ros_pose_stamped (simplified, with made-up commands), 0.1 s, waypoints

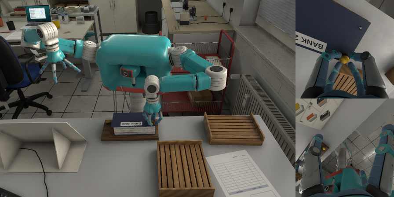R 357 -301 1063, -1 2 -100, -98 -19 1, 126, tips 0 -72 124, 96 0 109, 0 72 124, -96 0 109. L 396 171 850, 0 0 -100, -99 17 0, 26, tips 0 20 123, 19 0 123, 0 -19 123, -20 0 123. Base. Camera 1230 325 1583, -80 -17 -57, -19 98 -2
right_pose: {position: {x: 0.3567, y: -0.3015, z: 1.0629}, orientation: {x: -0.770, y: 0.638, z: 0.010, w: 0.003}}
right_gripper: {position: 0.1261}
right_thumb: {thumb_x: 0.0000, thumb_y: -0.0723, thumb_z: 0.1236}
right_index: {index_x: 0.0962, index_y: 0.0000, index_z: 0.1085}
right_middle: {middle_x: 0.0000, middle_y: 0.0723, middle_z: 0.1236}
right_ring: {ring_x: -0.0960, ring_y: 0.0000, ring_z: 0.1088}
left_pose: {position: {x: 0.3964, y: 0.1711, z: 0.8500}, orientation: {x: -0.644, y: 0.765, z: 0.000, w: 0.002}}
left_gripper: {position: 0.0256}
left_thumb: {thumb_x: 0.0000, thumb_y: 0.0196, thumb_z: 0.1227}
left_index: {index_x: 0.0192, index_y: 0.0000, index_z: 0.1234}
left_middle: {middle_x: 0.0000, middle_y: -0.0195, middle_z: 0.1233}
left_ring: {ring_x: -0.0204, ring_y: 0.0000, ring_z: 0.1230}
base: {forward: 0.0000, left: 0.0000, turn_left: 0.000}

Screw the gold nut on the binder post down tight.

right_pose: {position: {x: 0.3568, y: -0.3012, z: 1.0624}, orientation: {x: -0.770, y: 0.638, z: 0.010, w: 0.003}}
right_thumb: {thumb_x: 0.0000, thumb_y: -0.0716, thumb_z: 0.1237}
right_middle: {middle_x: 0.0000, middle_y: 0.0713, middle_z: 0.1236}
right_ring: {ring_x: -0.0953, ring_y: 0.0000, ring_z: 0.1090}
left_pose: {position: {x: 0.3971, y: 0.1706, z: 0.8501}, orientation: {x: -0.505, y: 0.863, z: -0.001, w: 0.001}}
left_gripper: {position: 0.0177}
left_thumb: {thumb_x: 0.0000, thumb_y: 0.0156, thumb_z: 0.1237}
left_index: {index_x: 0.0132, index_y: 0.0000, index_z: 0.1234}
left_middle: {middle_x: 0.0000, middle_y: -0.0145, middle_z: 0.1233}
left_ring: {ring_x: -0.0154, ring_y: 0.0000, ring_z: 0.1230}
base: {forward: 0.0000, left: 0.0001, turn_left: 0.000}
